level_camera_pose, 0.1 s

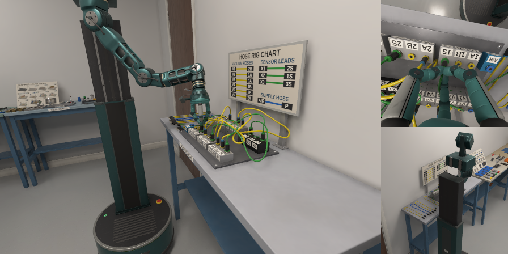R 37 259 900, 2 100 -1, 2 1 100, 0, tips 0 -9 150, 4 2 148, -7 4 150. Base. Camera 1230, -2 30 95, 100 6 0
R509565475502600499502501600000t500500500i500500500m500500500 B500500500

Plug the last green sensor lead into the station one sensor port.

R508569475501600499502501600027t500525483i475485477m529483474
